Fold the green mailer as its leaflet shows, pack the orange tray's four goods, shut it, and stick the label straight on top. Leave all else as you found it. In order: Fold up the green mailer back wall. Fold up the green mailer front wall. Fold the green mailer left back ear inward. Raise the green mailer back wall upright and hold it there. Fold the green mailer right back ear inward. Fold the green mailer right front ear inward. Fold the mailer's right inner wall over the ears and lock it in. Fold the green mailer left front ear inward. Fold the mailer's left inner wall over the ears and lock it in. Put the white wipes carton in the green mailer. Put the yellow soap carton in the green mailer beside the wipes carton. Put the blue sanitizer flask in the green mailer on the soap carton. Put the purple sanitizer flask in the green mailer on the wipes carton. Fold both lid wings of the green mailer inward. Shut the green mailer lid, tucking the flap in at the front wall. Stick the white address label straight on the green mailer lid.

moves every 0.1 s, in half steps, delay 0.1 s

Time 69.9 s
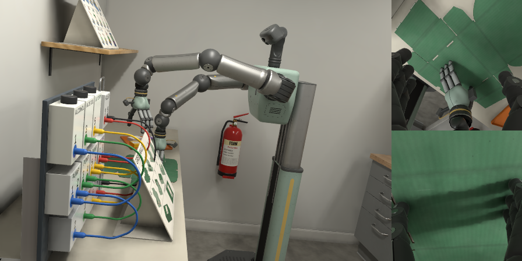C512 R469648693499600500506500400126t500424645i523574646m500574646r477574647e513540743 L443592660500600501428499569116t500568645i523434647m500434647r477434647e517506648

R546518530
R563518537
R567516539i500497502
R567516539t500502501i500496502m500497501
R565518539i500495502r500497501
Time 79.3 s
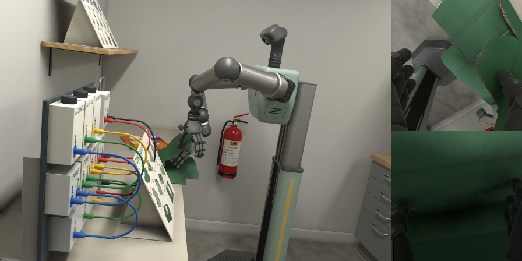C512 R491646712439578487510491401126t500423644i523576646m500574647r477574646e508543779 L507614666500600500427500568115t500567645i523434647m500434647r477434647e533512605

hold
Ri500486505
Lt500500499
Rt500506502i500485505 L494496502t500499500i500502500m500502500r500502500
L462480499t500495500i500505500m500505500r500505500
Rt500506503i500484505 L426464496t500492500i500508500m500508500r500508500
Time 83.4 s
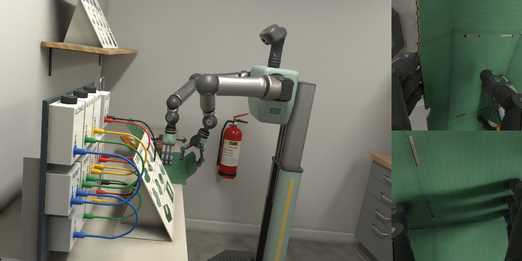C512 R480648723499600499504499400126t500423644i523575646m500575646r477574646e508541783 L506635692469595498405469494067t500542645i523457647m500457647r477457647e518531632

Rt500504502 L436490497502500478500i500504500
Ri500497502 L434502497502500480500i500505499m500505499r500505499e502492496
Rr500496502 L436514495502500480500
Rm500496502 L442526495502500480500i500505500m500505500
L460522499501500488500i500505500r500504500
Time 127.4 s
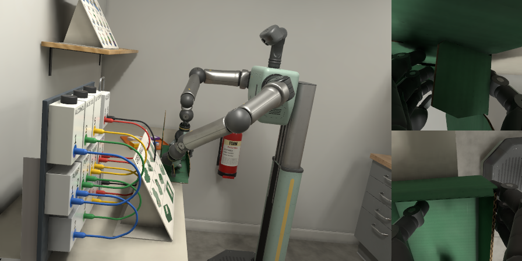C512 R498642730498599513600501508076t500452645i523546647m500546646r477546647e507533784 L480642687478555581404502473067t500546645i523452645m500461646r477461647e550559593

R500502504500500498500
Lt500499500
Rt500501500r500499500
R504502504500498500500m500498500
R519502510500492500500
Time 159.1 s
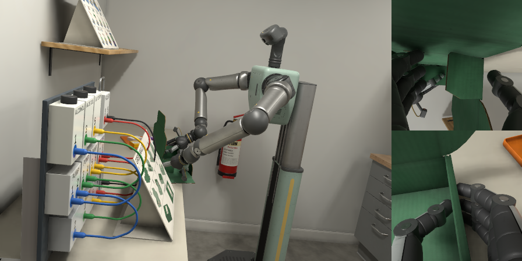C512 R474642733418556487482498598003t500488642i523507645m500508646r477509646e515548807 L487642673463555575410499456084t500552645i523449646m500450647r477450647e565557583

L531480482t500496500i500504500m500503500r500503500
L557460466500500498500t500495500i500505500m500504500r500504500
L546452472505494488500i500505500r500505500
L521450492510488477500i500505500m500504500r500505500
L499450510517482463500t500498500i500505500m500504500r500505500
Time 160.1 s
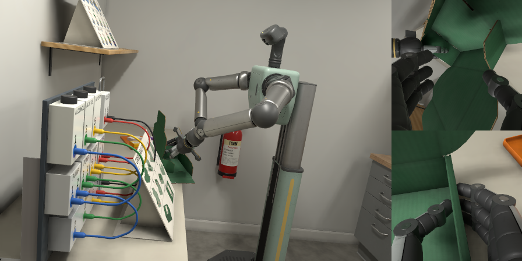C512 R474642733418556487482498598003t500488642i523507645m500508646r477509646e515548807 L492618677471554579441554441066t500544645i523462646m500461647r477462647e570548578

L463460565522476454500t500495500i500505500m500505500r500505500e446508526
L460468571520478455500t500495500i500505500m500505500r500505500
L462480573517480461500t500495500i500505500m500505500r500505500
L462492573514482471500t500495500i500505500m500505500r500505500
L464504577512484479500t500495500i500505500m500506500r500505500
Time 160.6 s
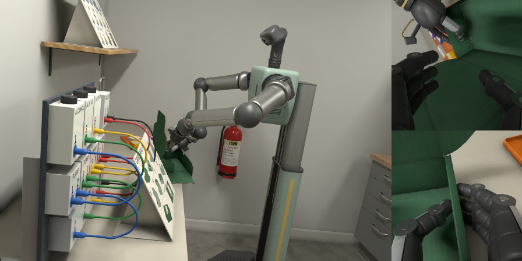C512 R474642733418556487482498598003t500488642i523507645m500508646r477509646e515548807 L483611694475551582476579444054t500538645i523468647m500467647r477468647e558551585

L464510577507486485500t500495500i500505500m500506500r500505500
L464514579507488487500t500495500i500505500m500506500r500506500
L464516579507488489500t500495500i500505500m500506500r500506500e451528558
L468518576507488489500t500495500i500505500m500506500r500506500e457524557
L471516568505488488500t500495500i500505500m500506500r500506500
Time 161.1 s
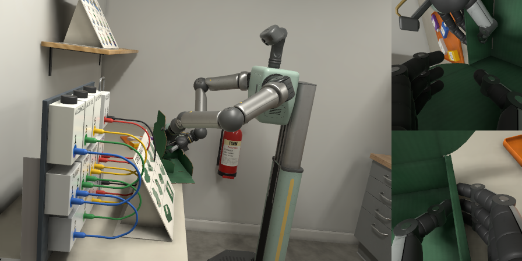C512 R474642733418556487482498598003t500488642i523507645m500508646r477509646e515548807 L472615717472548583496586449037t500531645i523476647m500476647r477477647e542561602

L473514560505488488500t500495500i500505500m500506500r500506500
L478512554505492492500t500495500i500505500m500506500r500506500
L480512547502496496500t500495500i500505500m500506500r500506500
L483510543t500495500i500505500m500506500r500506500
L485510539t500495500i500505500m500506500r500506500
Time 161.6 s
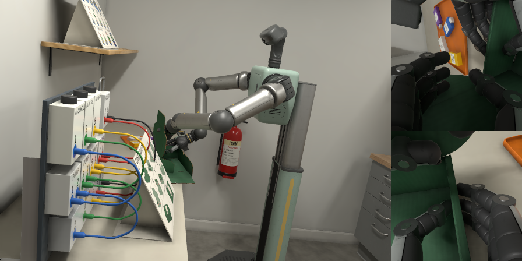C512 R474642733418556487482498598003t500488642i523507645m500508646r477509646e515548807 L466618732470547583505588452021t500524645i523484647m500485647r477485647e535567615

L485510537t500495500i500505500m500506500r500506500
L487510533t500495500i500505500m500506500r500506500
L490508529t500495500i500505500m500506499r500506499
L492508525t500495500i500505500m500506499r500505499
L494508520t500495500i500505500
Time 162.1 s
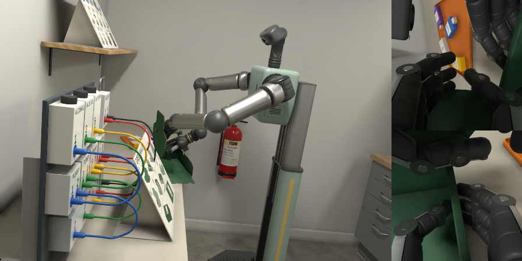C512 R474642733418556487482498598003t500488642i523507645m500508646r477509646e515548807 L463620740470547583504588452008t500518645i523490647m500493647r477493647e532569623

L497506512t500495500i500505500r500502500
Lt500495500i500504500m500501500
Lt500495500
Lt500495500
Lt500495500
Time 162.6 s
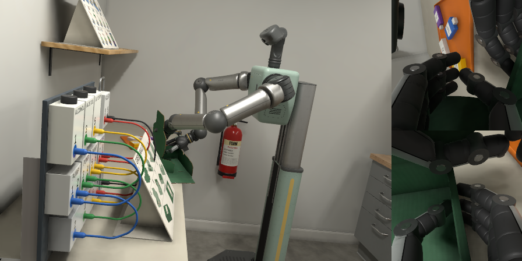C512 R474642733418556487482498598003t500488642i523507645m500508646r477509646e515548807 L462622743470547583505588452000t500511645i523496647m500495647r477496646e531569626

Lt500494500
L500500498t500496498i500502499m500503499r500502499
hold
Lt500497498
L500498498r500501500
hold
L500500498
L498506502
L493518508500498500500
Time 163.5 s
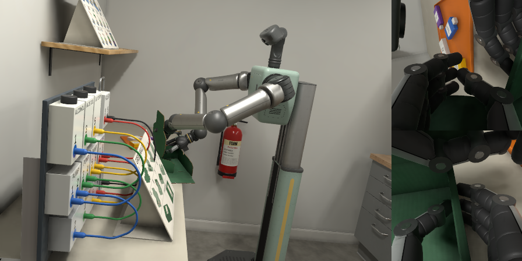C512 R474642733418556487482498598003t500488642i523507645m500508646r477509646e515548807 L462622742470547583505588452000t500509645i523498646m500494647r477498646e531569626

L493524511
L496524506
L496526500
L496534498e501508512
L496542498e503512512
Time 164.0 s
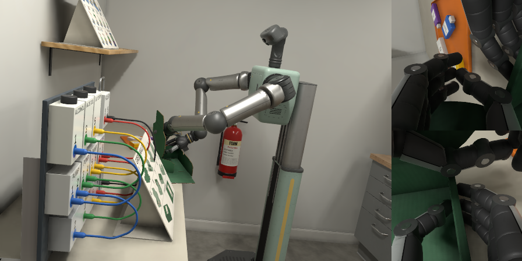C512 R474642733418556487482498598003t500488642i523507645m500508646r477509646e515548807 L461625744469548582505587451000t500506644i523498646m500493648r477498646e530570629

L496548498m500505498e505518510
L498548498t500502499m500505498r500499500
L500546494t500503500i500499500m500505498
L503542490506500498500t500504500
hold
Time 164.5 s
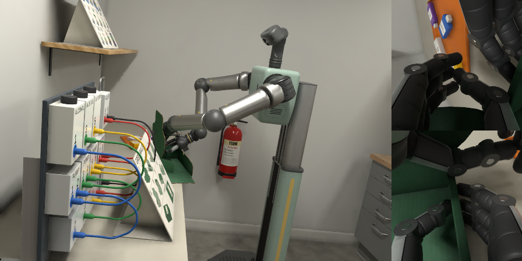C512 R474642733418556487483498598003t500488642i523507645m500508646r477509646e515549807 L460626745468550581505586449000t500503644i523497646m500490648r477497646e529570631

hold
Lm500505498
hold
Li500501500
hold
hold
Lt500505499
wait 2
Lr500501500
L505538488
L507530487m500505498
L509522483
L512518479t500506500
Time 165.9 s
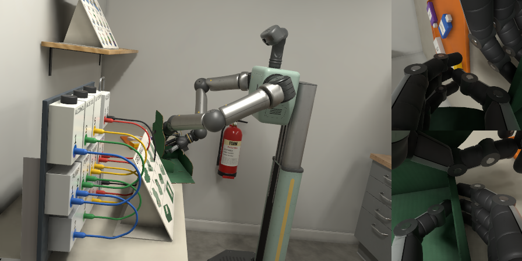C512 R474642733418556487482498598003t500488642i523507645m500508645r477509646e515549807 L460626745469550581505586449000t500503643i523498646m500489648r477498646e529570630

L512516477
L512522475
L510528475m500504499
L508536477
L506544478
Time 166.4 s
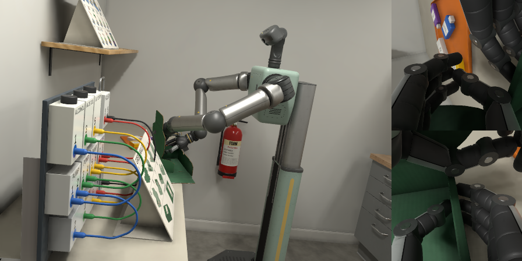C512 R474642733418556487482498598003t500487642i523507645m500508645r477509646e515549807 L460625745469547583504587452000t500503642i523498646m500490648r477498646e530570629

L506550478t500507501
L506554478
L506554478t500508501
L506554478
hold
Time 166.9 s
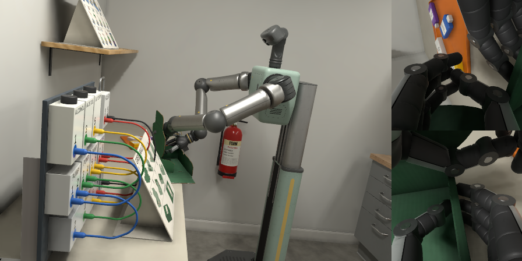C512 R474642733418556487482498598003t500487642i523507645m500508645r477509646e515549807 L460626744468549581504586450000t500500641i523498646m500488648r477498646e530570629

Lt500510501m500505498
L506552478
hold
Rt500523488i500487495m500486494r500485494e498502494
R502514502t500518491i500490496m500490495r500488495
Rt500513495i500493498m500492497r500491497e496494494
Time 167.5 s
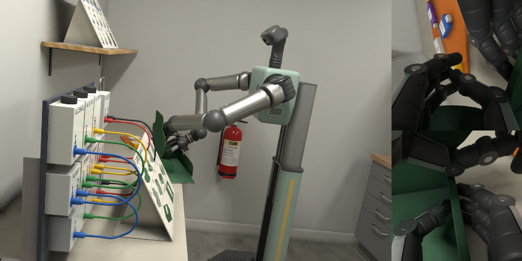C512 R474642733418556487482498598003t500487643i523507645m500508646r477509646e515549807 L460626744468550581505586449000t500499640i523498646m500487648r477498646e530570630

R504512502t500510496i500495498m500494498r500493497e495490492
Rt500508497i500496499m500495499r500494498e496494494
R502510502t500507497i500497499m500496498r500495498 Lt500512502m500505499
Rt500506498m500497499r500496498
Rt500505498i500498499
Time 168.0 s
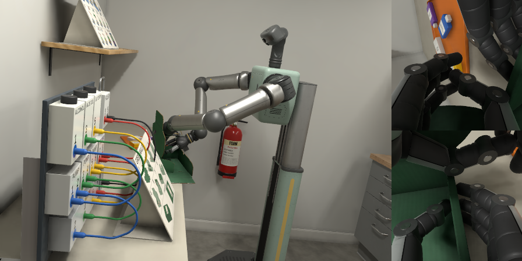C512 R475642733419557487483498598005t500486643i523507646m500508646r477509646e515547806 L460626744468550581505586449000t500499640i523498646m500487649r477498646e530570630

hold
Rt500505498m500498499r500497499
hold
L506552478
Rt500504498 L506554478
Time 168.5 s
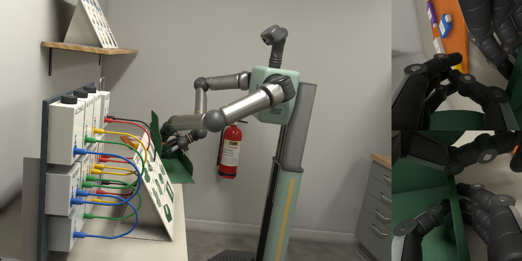C512 R475642733419557487483498598006t500485644i523508646m500509646r477510646e515548807 L460626744468550581505586449000t500498639i523498646m500487649r477498646e530570629

L506558476
Rt500505498m500497499r500496499 L506560476
L506562476508502499500
hold
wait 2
Rt500504499i500499500m500499500r500498499 L506548478
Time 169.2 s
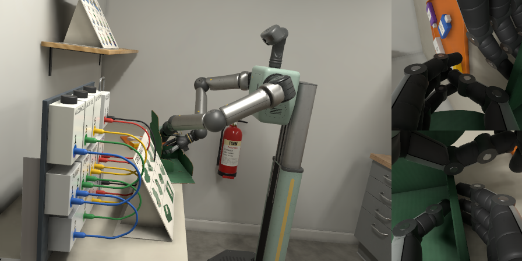C512 R475642733419557487483498598006t500485644i523508646m500508646r477509647e515548807 L460626744468550581505586449000t500497639i523498646m500487649r477498646e529570630

R500506500t500501500r500499500 L508536481
R502506500t500499500i500501500m500501500r500501500 L507524485
R504504500 L507514489
L509506489
R502504500502498500500 L509500491
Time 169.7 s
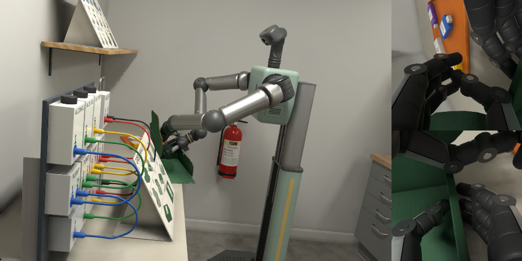C512 R475642733420558487483498598009t500483644i523508646m500509646r477510647e515548807 L460625744469549581505586450000t500503640i523498646m500490648r477498646e530570628

R504506500502500496500 L506500494t500503500i500503499m500506498r500503499
R506508502504500494500 Lt500489493i500509496m500512495r500509496
R506510502505500492500 Lt500479484i500515492m500517490r500514492
R504510502504500494500t500502499 Lt500481486i500512493m500515491
R502506504502500496500 Lt500490493i500503498m500512494r500503498
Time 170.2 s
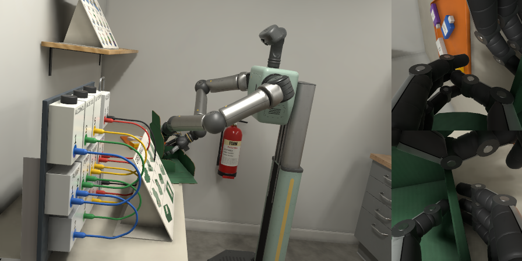C512 R476643733424563488482497598010t500482644i523508646m500509646r477510647e519552813 L461625744469548582505587451000t500498636i523510640m500491647r477510639e531570628

Lt500499499i500495503m500510496r500496503
Rt500502499 Lt500505502i500491505m500507498r500492505
Rt500503499 Lt500510504i500490505m500503499r500490505
Rt500499501i500500501m500499501r500498500 L504504498500498500500t500512505i500491504m500501500r500491504
Rt500498501i500497501m500496500r500495500 L503508492500496500500
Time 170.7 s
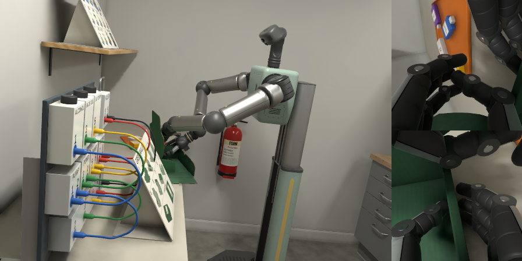C512 R476644733424564488482497598010t500482644i523509646m500509646r477510647e520553814 L461624744469547582505587452000t500504639i523500645m500491647r477501645e531571628

R500502504m500495500r500495500 L503512484500494500500i500497501
Ri500501500m500499500r500499500 L503514484t500494497i500505498m500508497r500505498
Rt500513495i500495497m500495497r500495497 L505516486t500482489i500512494m500515493r500512494
Rt500526488i500489494m500489494r500489494 Lt500478485i500515492m500518491r500515492
Rt500533482i500485492m500485492r500484492 Lt500487491i500508496m500516493r500507496
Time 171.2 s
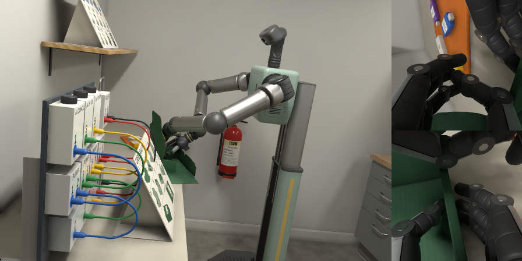C512 R476644733424564488482497598006t500481644i523505645m500505645r477506646e520553814 L461625743467547581506587452000t500499637i523506642m500491647r477506642e531571627

Rr500484491 Lt500496497i500499501m500513495r500499501
Rm500485493r500483491 Lt500502500i500493504m500511496r500493504
Lt500508503i500491505m500507498r500491505
Lt500513505i500490505m500504500r500490505
Lt500513505i500492504m500503500r500492504
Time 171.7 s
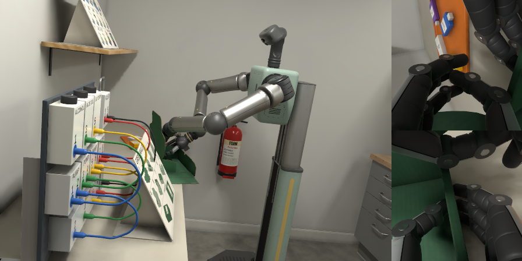C512 R476644733424564487481497598003t500483644i523503644m500504645r477506646e520553814 L461625743467547581506587452000t500501638i523504644m500489648r477504643e532571627

Lt500510503i500494502m500501500r500494502
Lt500505501i500498500m500503499r500498500
Lt500493495i500506497m500509496r500506497
R500502506 L505514490t500483488i500513494m500515493r500513494
L505520490t500481485i500514493m500517491r500514493
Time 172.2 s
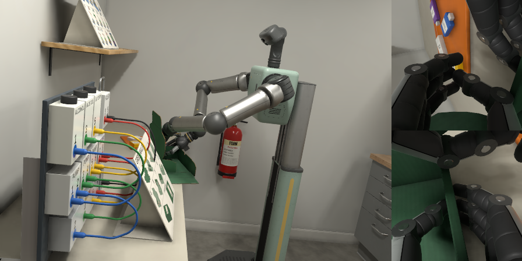C512 R476644733424564487481497598003t500483644i523503644m500504645r477506646e520553814 L461625743467548581506587452000t500502640i523500645m500491648r477500645e531571627

L503526488t500490492i500506497m500514494r500506497
L503532488t500499498i500498501m500512495r500498501
L503538486t500507502i500492504m500509497r500492504
L503546484t500512505i500490505m500506499r500490505
L503552482t500515505i500491504m500505499r500491504
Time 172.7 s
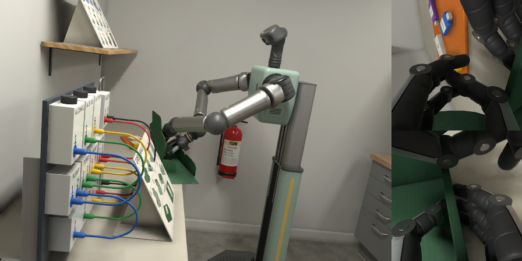C512 R476644733424564488481497598003t500483644i523503644m500504645r477505646e520553814 L461626742466548581506587451000t500496637i523503643m500486649r477503643e532571627

L503552484504500498500t500516506i500493503m500505499r500493503
Lt500515505
L503552484t500514504i500498501r500498501
Lt500513503i500501500m500506498r500501500
hold
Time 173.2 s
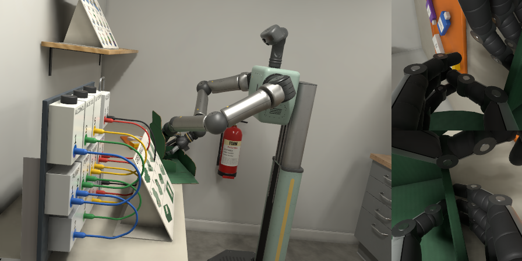C512 R476644733424564487481497598003t500483644i523503644m500504645r477505646e520553814 L461626742466550580507586449000t500495638i523497646m500487650r477497646e531571627

hold
L505526486508500501500t500519506i500496501m500501500r500496501e513514489
L507500487t500537508i500477503m500483502r500477503e512504481
L509482487510500501500t500554507i500459502m500464501r500459502e512502477
L514474479508498501500t500552503i500458499m500461498r500458499
L524474454t500545498
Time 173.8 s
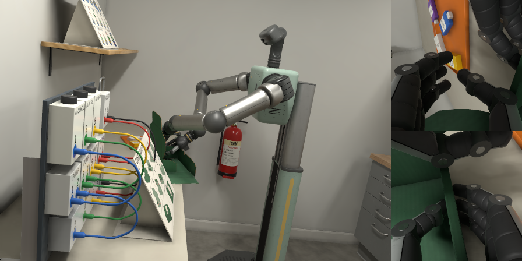C512 R476644733425564487481497598003t500483644i523503644m500504645r477505646e520553814 L461623741466549580508586450045t500527646i523470649m500464652r477470649e532569623

L534476430t500534495i500484498r500484498
L541482413502502502500t500526495i500493499m500496498r500493499
L546490403498504504500t500523495
L543480411497508510500t500506499m500501499e544470423
Rt500530484m500485492 L543478417493512513500t500492502m500501499
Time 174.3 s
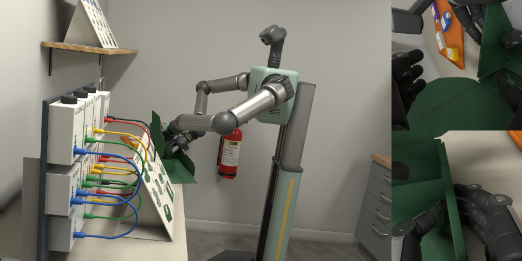C512 R476644733424564488482496598003t500483644i523503644m500504645r477505646e520553814 L469617723465548581506587451101t500565642i523448647m500446648r477448647e541566607

L544478423493514513500t500489503
L544482425493514513500t500491502
L544484421491514513500
L542488423491514513500t500496501m500501500
L542494421488516521500
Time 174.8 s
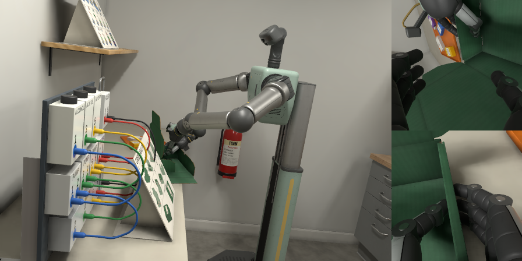C512 R476644734424564488482496598003t500484644i523503644m500504645r477506646e520553814 L481612701468549581488583445091t500556644i523448647m500447647r477448647e554557589

L540502423484520529500
L540514419479522538500e555468464
L538526421476524544500e555470468
L534534428474526546500
L529542438472528548500
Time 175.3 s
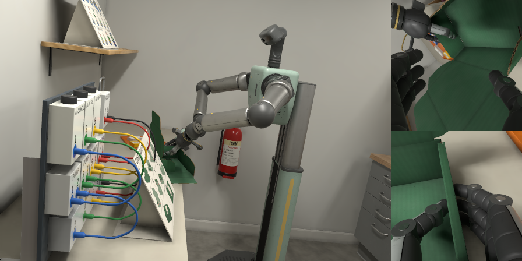C512 R476644734424564488482496598003t500484644i523503644m500504645r477506646e520553814 L492615679468553578455564438088t500554645i523448647m500448647r477448647e571548577

Rt500529484m500484491 L524550452472528552500
L515556461472528552500
L504562472472526548500
L489560485477522540500
L466556503486512523500
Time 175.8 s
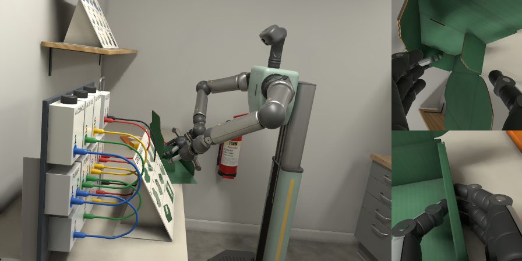C512 R476644734424564488482496598003t500484644i523503644m500504645r477506646e520553814 L496631665461556573418513445088t500554645i523448647m500448647r477448647e577549576

L448548522
L450534546
L459520563500500500500e441530537
L471512562
L480508553
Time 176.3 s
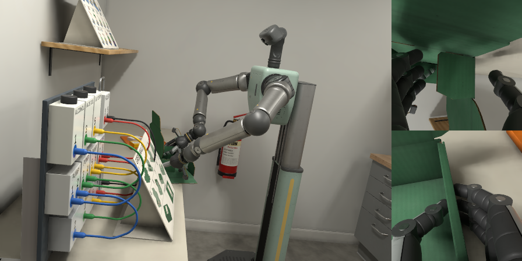C512 R476644734424564488482496598003t500484644i523503644m500504645r477506646e520553814 L484641675460556572415506448088t500554645i523448647m500448647r477448647e563559584

L489508539
L493504532
L499502518
L502500506
hold
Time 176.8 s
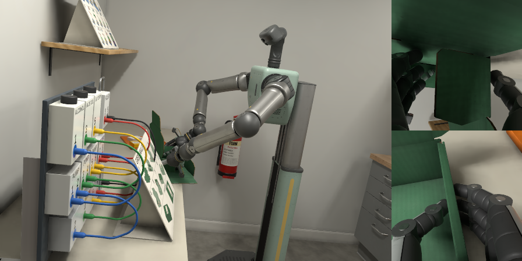C512 R476644734424564488482496598003t500484644i523503644m500504645r477506646e520553814 L481643683460556572415506448088t500554645i523448647m500448647r477448647e559561588

L502500502
Rt500522490i500491496m500488494r500487494 L502502502t500499500i500502500r500501500
R502502500t500508497i500497499m500496498r500496498 L500508502500502504500t500496500i500505500m500504500r500505500
Rt500499500i500501500m500501500r500501500 L500516502498504506500t500492500m500507500r500508500
R502502498 L502522500t500491500i500506501m500509500r500505500
R500502496500500502500t500499500e487490483 L506524498496500504500t500498500i500507501m500504500r500505500
R500498494499500508500i500500499r500500499e475474466 L510524499493500508500t500499500m500504500r500504500
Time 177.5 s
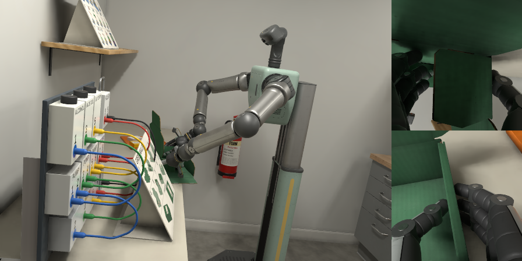C512 R476644733424564488482496598007t500482644i523505645m500506646r477508646e520553814 L481643684460555573414505450076t500548645i523448645m500454647r477454647e558562589

R498494496497500512500m500499499r500499499e468464453 L512524499i500508501
R496492496497500514500t500501499 L514524499493498509500t500503500
R494490498497500516500t500502499i500498499m500498499 L514524499i500508502
Ri500497499m500497499r500497499 L512524497t500498500i500504502r500501500
R496496500500502506500t500503499 Lt500490500i500506502m500504500r500504500
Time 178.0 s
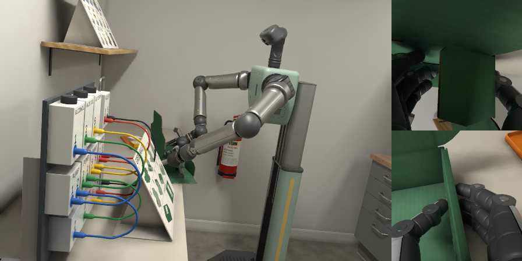C512 R476642733420558486481498598010t500480644i523507645m500508646r477509646e513544804 L482643684459554573414503449075t500551645i523452645m500457647r477458647e559562588

L508524497491500507500t500483499i500509501m500507499r500507499
Ri500497499m500497499r500497499 Lt500482499i500510501m500507499r500508499
Rt500504499i500497499r500496499 Lt500483498i500513501m500508499r500508499
Rm500496499 Lt500488499i500513501m500505500r500505500
R498498498t500505499i500501501m500498499r500497499 Lt500494499i500511501m500501500r500500501
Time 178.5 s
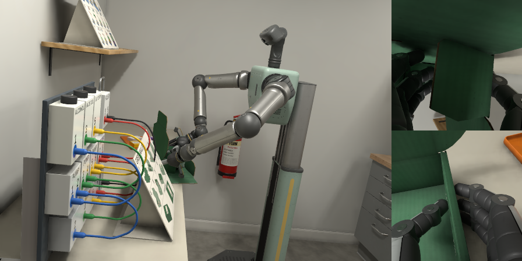C512 R475642733419557486482498598009t500480644i523506644m500507646r477508646e512543803 L481642684459554573414502449060t500543645i523450645m500465646r477466646e559562588

R496498498t500516493i500495498m500492496r500492496 Lt500496500m500497501r500497501
Rt500526487i500489495m500486494r500486493 Lt500497500i500510501m500496500
R496500498t500528484i500486493m500484492r500483491 Lt500498500i500509501r500497500
R498502498502502500500t500527485i500486493m500483492r500482492 Lt500498500i500508502m500498500
R500504498502502496500 Lt500498500m500498500r500498500
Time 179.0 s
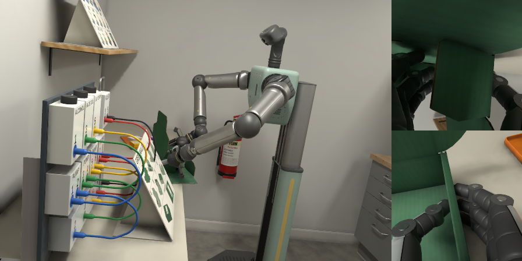C512 R475642733419557486482498598003t500485643i523504644m500506645r477507646e512544803 L482642684459554573414502449063t500545645i523451645m500464646r477465647e559562588

R500506500502500494500 Lt500498500
R502512500505500492500r500482491 Li500507501
R504518500505502490500e522538528 Lt500498500r500499500
R504522502503500490500e518532522 Li500506501
R504528502503498492500t500527485i500487495m500484493r500483492e511526509 Lt500497500
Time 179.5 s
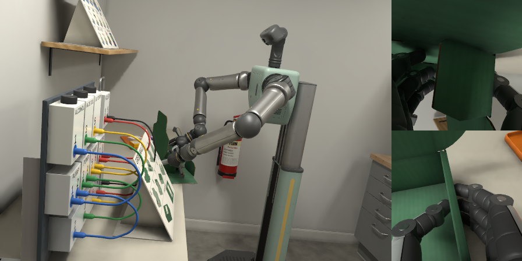C512 R475642733422561488483497598003t500485643i523504644m500505645r477507646e517549810 L482642684459554573414502449066t500547645i523452645m500462646r477463647e559562588

R506530502 L508526497t500495500i500507501r500501500
R506532502 Lt500493500m500501500
Li500508501
hold
Li500507501
Lt500494500
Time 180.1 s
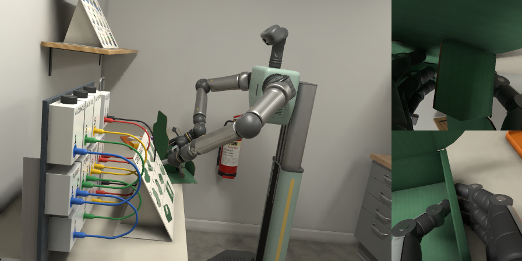C512 R475642733422562488482497598003t500486642i523505645m500506646r477507646e517550811 L482642684458554573414502449066t500547645i523452645m500463646r477464647e559562588

hold
Lt500495500
L511524493m500499500r500499500
L522518474t500497500i500505501m500497500r500497500
L536512451t500501500i500502501m500492500r500492500
L543506435t500503500i500499501m500490500r500489500
R506532504504500496500 L543500437i500497501m500492500
L525500460
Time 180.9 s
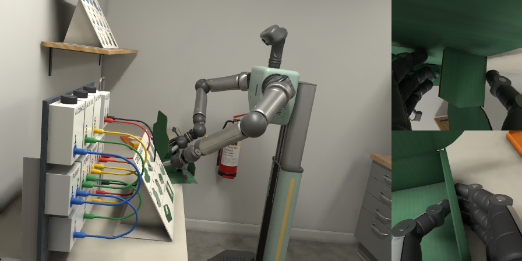C512 R475642733423562488482497598003t500486642i523504645m500506646r477507646e518550811 L487642677458555572414501449075t500549645i523454646m500456647r477457647e565559583

hold
Li500499500
hold
L504498498t500497500i500501500m500502500r500502500
L529484484t500495500i500505500m500505500r500505500
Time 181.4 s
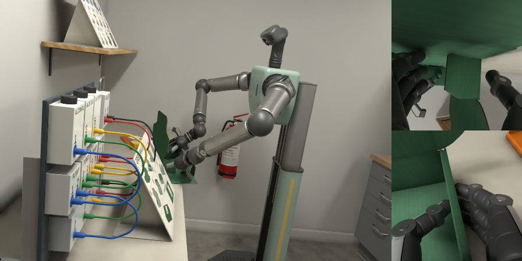C512 R475642732422562488482497598003t500486642i523505645m500506646r477507646e518551811 L490642672457555572414499449079t500549645i523451647m500452647r477452647e569557581

L550468472500498500500m500505500
L546458476504496494500i500505500m500505500r500505500
L523456490509492485500t500498500i500505500m500505500r500505500
L502454504516486471500t500498500i500505500m500505500r500505500
L493454515521482460500t500496500i500505500m500505500r500505500e492480497
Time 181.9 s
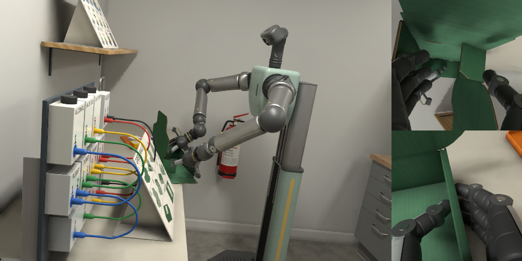C512 R475642732422562488482497598003t500486642i523505645m500506646r477508646e518551811 L499633667458555572416505446069t500545645i523457647m500459646r477458647e579550575

L486454523524478456500t500495500i500505500m500505500r500505500
L482454529524478454500t500495500i500505500m500505500r500505500
L479458534524478456500t500495500i500505500m500505500r500505500
L475460540521480460500t500495500i500505500m500505500r500505500
L470460548519482461500t500495500i500505500m500505500r500505500
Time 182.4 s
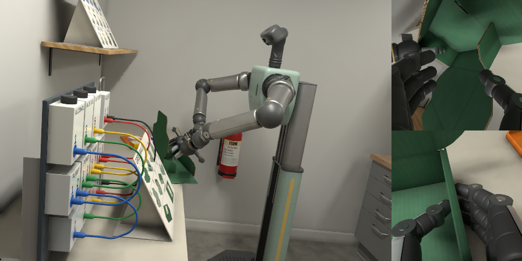C512 R475642732422562488482497598003t500486642i523505645m500506646r477508646e518550811 L496620674466554577442552437055t500539645i523465647m500466647r477466647e573548576

L464462555519480461500t500495500i500505500m500505500r500505500
L461468561521480464500t500495500i500505500m500505500r500505500
L461476565521482464500t500495500i500505500m500505500r500505500
L463488565516484469500t500495500i500505500m500505500r500505500e447520534
L465500563512486477500t500495500i500505500m500505500r500505500e449520536
